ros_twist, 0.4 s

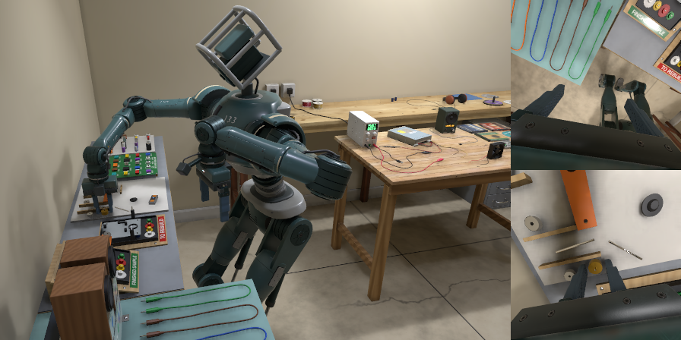R 492 -217 27, 0 0 -100, -96 26 0, 33. L 283 289 232, 0 0 -100, 0 -100 0, 110. Base. Camera 647 1144 755, -45 -79 -41, -87 49 0

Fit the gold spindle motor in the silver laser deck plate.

right_twist: {linear: {x: 0.000, y: 0.000, z: -0.001}, angular: {x: 0.00, y: 0.00, z: 0.00}}
right_gripper: {position: 0.019}
left_twist: {linear: {x: 0.000, y: 0.000, z: 0.000}, angular: {x: 0.00, y: 0.00, z: 0.00}}
left_gripper: {position: 0.110}
cmd_vel: {linear: {x: 0.000, y: 0.000}, angular: {z: 0.000}}
